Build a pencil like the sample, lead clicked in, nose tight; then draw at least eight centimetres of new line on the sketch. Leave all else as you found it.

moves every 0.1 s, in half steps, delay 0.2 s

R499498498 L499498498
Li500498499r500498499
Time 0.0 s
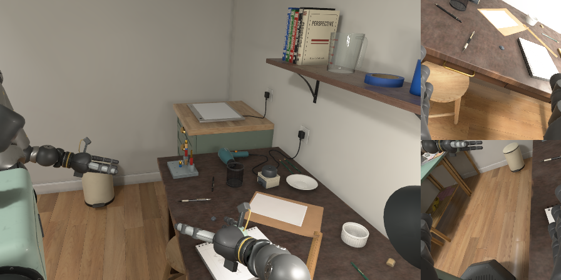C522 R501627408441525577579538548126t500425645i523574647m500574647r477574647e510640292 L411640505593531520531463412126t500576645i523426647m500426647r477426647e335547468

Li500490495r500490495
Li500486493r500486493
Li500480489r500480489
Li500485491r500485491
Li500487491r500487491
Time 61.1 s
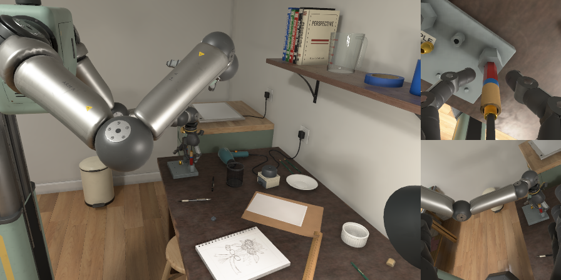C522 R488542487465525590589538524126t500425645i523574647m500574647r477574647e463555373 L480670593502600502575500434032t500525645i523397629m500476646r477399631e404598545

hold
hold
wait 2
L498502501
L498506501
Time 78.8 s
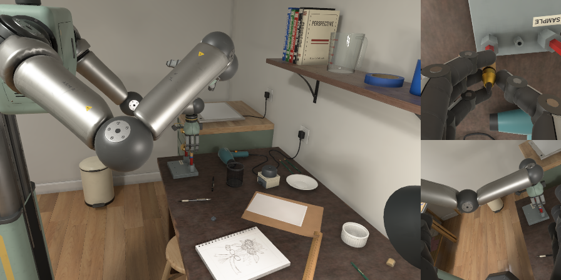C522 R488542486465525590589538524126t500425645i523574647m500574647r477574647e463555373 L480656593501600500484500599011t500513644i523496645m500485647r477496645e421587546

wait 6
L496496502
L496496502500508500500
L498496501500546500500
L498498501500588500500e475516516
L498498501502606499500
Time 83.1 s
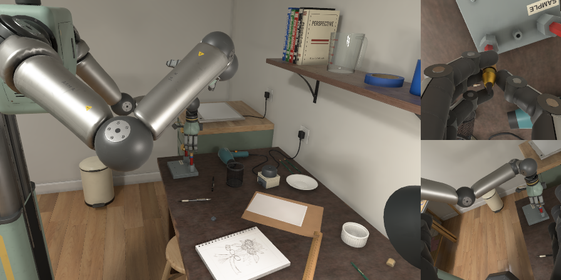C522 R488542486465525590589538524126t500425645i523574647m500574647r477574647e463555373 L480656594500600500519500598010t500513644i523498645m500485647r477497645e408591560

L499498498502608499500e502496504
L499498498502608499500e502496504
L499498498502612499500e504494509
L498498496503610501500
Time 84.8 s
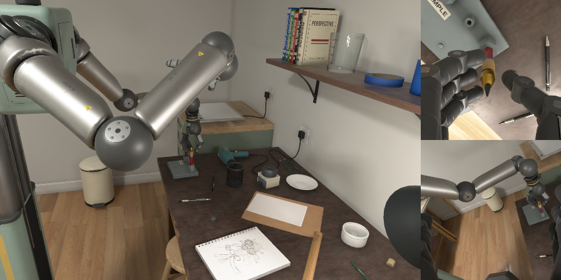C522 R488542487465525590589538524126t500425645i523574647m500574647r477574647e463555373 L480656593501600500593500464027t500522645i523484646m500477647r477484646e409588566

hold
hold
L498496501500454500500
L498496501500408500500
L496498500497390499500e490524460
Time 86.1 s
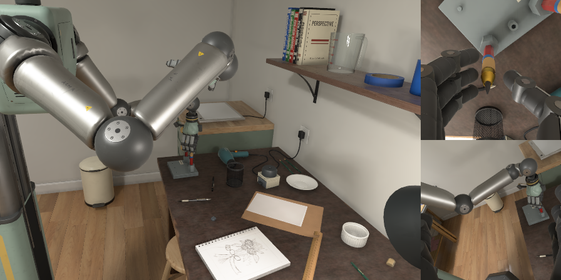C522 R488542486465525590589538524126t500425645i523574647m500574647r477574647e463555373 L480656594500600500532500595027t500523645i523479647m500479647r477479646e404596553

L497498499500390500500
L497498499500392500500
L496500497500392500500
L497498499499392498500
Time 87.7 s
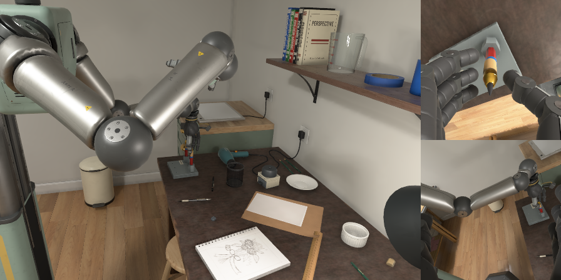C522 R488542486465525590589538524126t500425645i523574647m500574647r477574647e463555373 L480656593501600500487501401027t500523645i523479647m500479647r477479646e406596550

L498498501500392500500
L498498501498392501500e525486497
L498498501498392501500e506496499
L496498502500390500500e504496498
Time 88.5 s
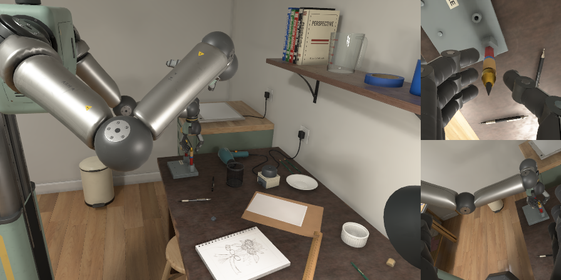C522 R488542486465525590589538524126t500425645i523574647m500574647r477574647e463555373 L480656593501600500600499497027t500523645i523479647m500479647r477479646e413592549

L496498502500388500500e508496498
L494498501500390500500e520488495
L496498500499392498500
L496498500499392498500
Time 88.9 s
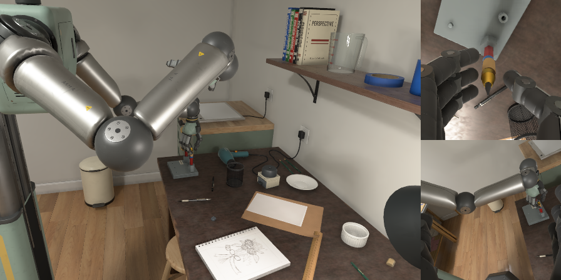C522 R488542486465525590589538524126t500425645i523574647m500574647r477574647e463555373 L480656593500600500568500573027t500523645i523479647m500479647r477479646e414591550

L497498499498398501500t500498500i500502500m500502500r500501500
L496496497498436501500t500495500i500505500m500505500r500504500
Lt500495500m500505500
Lt500495500i500505500m500505500r500504500
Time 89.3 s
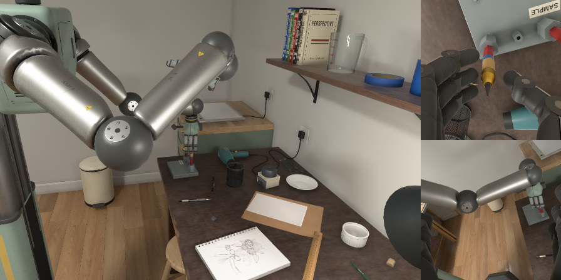C522 R488542486465525590589538524126t500425645i523574647m500574647r477574647e463555373 L480656594501600500494500600026t500523645i523479647m500479647r477479646e421586546

L496498502t500495500i500505500m500505500r500504500
Lt500495500i500505500m500505500r500504500
Lt500495500i500505500m500506500r500504500
Lt500500499i500505500m500501500r500504501
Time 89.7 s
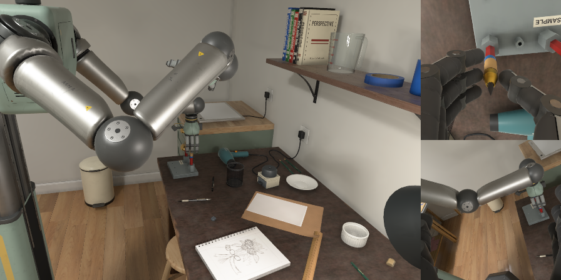C522 R488542486465525590589538524126t500425645i523574647m500574647r477574647e463555373 L480656593501600500485500599015t500517645i523485647m500485647r477484646e422586545

Lt500501499i500505500m500500499r500504500
Li500505500r500505500
Li500505500r500506500
Lr500505500
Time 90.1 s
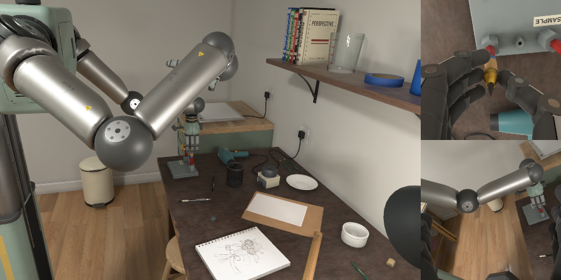C522 R488542486465525590589538524126t500425645i523574647m500574647r477574647e463555373 L480656593501600500485500599013t500516645i523491647m500485647r477488647e422586545

Li500501500r500500499
Lt500496499i500501499m500503499r500500499
Lt500493497i500503498m500505498r500502498
Lt500491497i500504498m500506498r500503499
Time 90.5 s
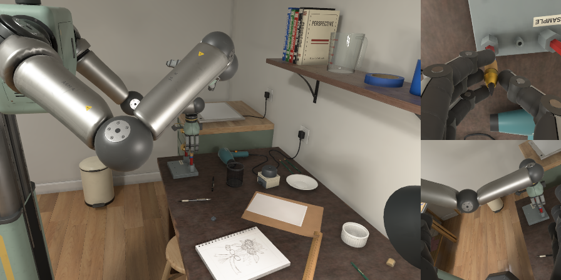C522 R488542486465525590589538524126t500425645i523574647m500574647r477574647e463555373 L480656593501600500485500599014t500517645i523495647m500485647r477494647e422586545

hold
Lm500506498
Lm500508498r500502500
hold
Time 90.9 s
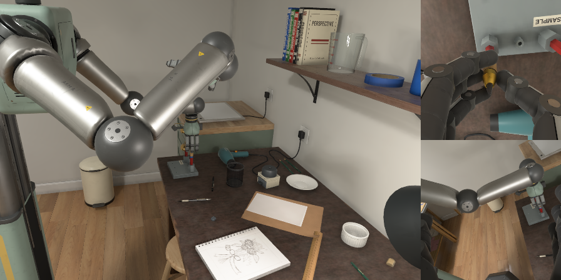C522 R488542486465525590589538524126t500425645i523574647m500574647r477574647e463555373 L480656593501600500485500599011t500514644i523498645m500485647r477495645e422586545

Lm500509497
Li500501500
hold
hold
hold
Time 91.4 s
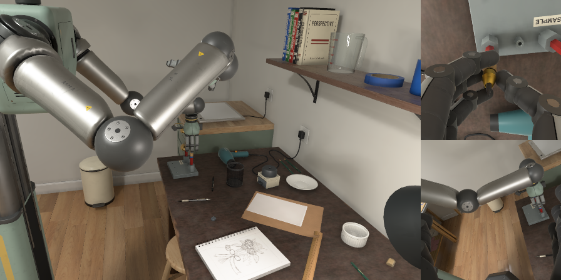C522 R488542486465525590589538524126t500425645i523574647m500574647r477574647e463555373 L480656593501600500485500599011t500513644i523499645m500485647r477497645e422586545

L496496502500506500500
L498496501500546500500
L498498501502588499500e467522520
L498498501502606499500e451534523
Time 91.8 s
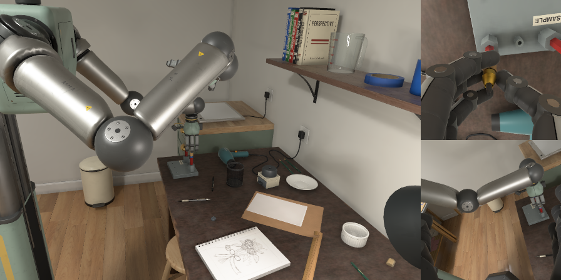C522 R488542486465525590589538524126t500425645i523574647m500574647r477574647e463555373 L480656594501600500492500600011t500513644i523500645m500485647r477497645e422586546

L497498499502608499500
L497498499502608499500
L499498498502608499500
L499498498500608500500
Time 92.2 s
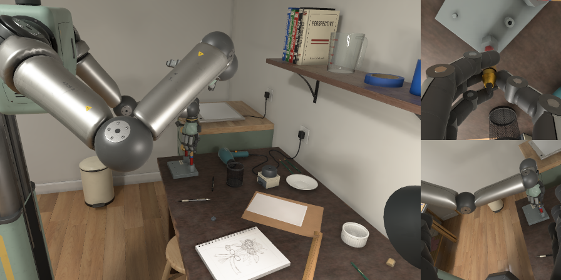C522 R488542486465525590589538524126t500425645i523574647m500574647r477574647e463555373 L480656593500600500566500575011t500513644i523500645m500485647r477497645e413592550

L499498498500608500500
L497498499502610499500
L497498499501608497500
L497498499499608498500
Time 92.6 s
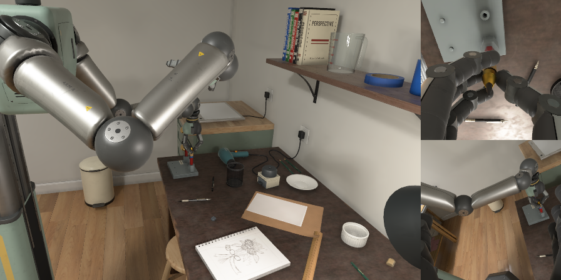C522 R488542486465525590589538524126t500425645i523574647m500574647r477574647e463555373 L480656593500600500600500501011t500513644i523500645m500485647r477497645e407595551

L497498499500608500500
L497498499502610499500
L497498499502610499500
L497498499500610500500
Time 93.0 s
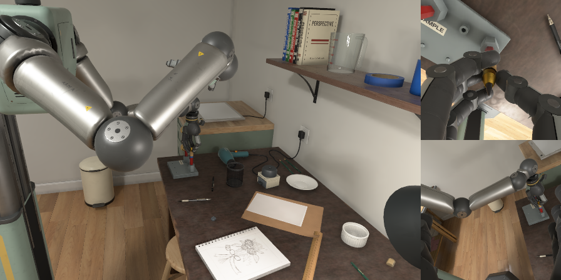C522 R488542486465525590589538524126t500425645i523574647m500574647r477574647e463555373 L480656593500600500569500427011t500513644i523500645m500485647r477497645e403598550

L496498500500610500500
L496498500499612498500
L496498502500612500500
L496500502502612499500
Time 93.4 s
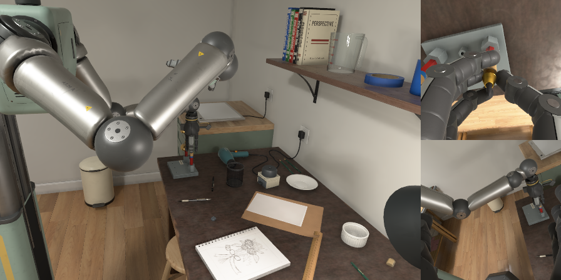C522 R488542486465525590589538524126t500425645i523574647m500574647r477574647e463555373 L480656593500600500492500400011t500513644i523500645m500485647r477497645e400599549

L496498502502610499500
L498498501500608500500
L498498501500610500500
L498498501500610500500m500510497
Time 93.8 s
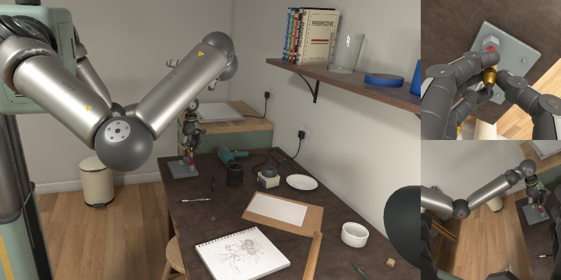C522 R488542486465525590589538524126t500425645i523574647m500574647r477574647e463555373 L479656593501600501420501440011t500513644i523500645m500485647r477497645e400599549

L498498501501608502500
L498498501501608502500e521482525
L499498503500610500500
L499498503500610500500
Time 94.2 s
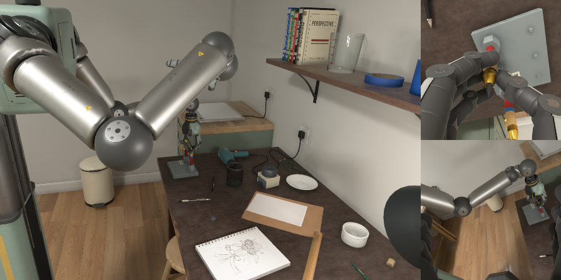C522 R488542486465525590589538524126t500425645i523574647m500574647r477574647e463555373 L479657593500600501402500519010t500513644i523500645m500485647r477497645e402598551

L498498501500612500500
L498498501500610500500
L500498500500608500500e514478533
L499498498501608502500e509488518
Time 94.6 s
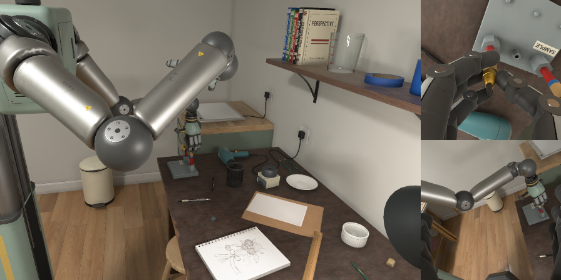C522 R488542486465525590589538524126t500425645i523574647m500574647r477574647e463555373 L480657593501600500449500586010t500513644i523500645m500485647r477497645e406594557

L498498501503610501500e506492513
L499498498502612499500e504494509
L499498498500610500500e503496505
L499498498500608500500e503498501
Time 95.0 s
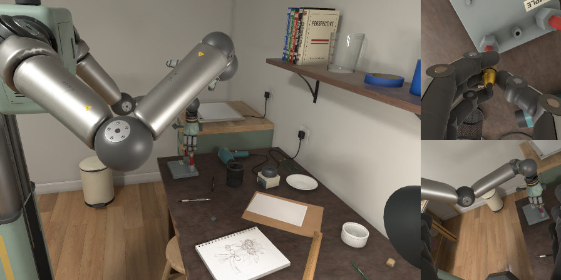C522 R488542486465525590589538524126t500425645i523574647m500574647r477574647e463555373 L480657594501600501529499596010t500513644i523500645m500485647r477497645e407591561

L499498498502610499500e501498502
L499498498502610499500e501496506
L497498499502612499500e504492514
L498498496502608499500
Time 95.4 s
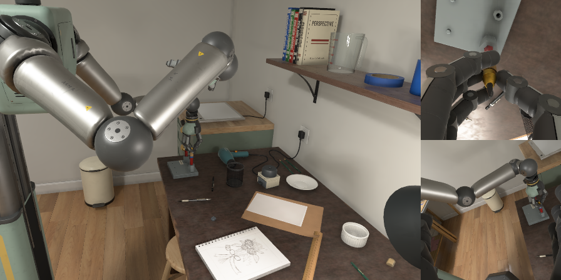C522 R488542486465525590589538524126t500425645i523574647m500574647r477574647e463555373 L480657593501600500591499542010t500513644i523500645m500485647r477497645e408591561

L498498496502602499500t500496499m500508497
L497498499500564500500t500499500m500503499
L496498500500520500500t500501500m500499500
Li500499500r500499500
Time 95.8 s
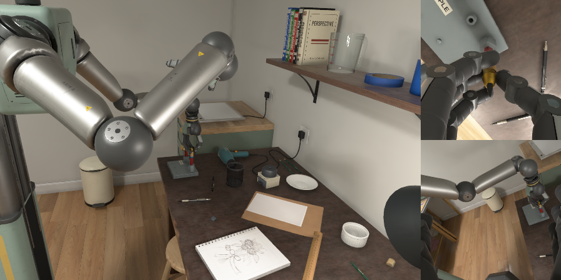C522 R488542486465525590589538524126t500425645i523574647m500574647r477574647e463555373 L480657593501600501594500467011t500514644i523500645m500485647r477497645e408588566

L497496499500500500500t500501500i500498500m500499500r500498500
Lt500501500m500499500
Lt500503500i500496500m500497500r500496500
L497498499t500507500i500490501m500494500r500490501
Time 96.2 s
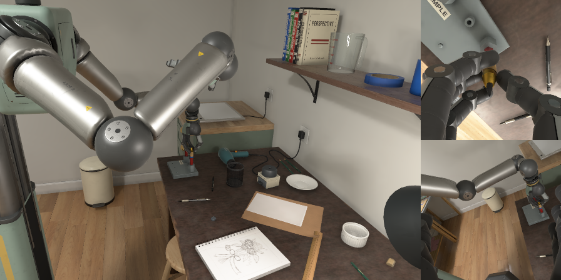C522 R488542486465525590589538524126t500425645i523574647m500574647r477574647e463555373 L480657593501600500593500464014t500515644i523499645m500483647r477496645e409588567

Lt500509500i500484501m500494499r500485501
Lt500507500i500485501m500497499
Lt500503500i500489501r500491501
Lm500501500
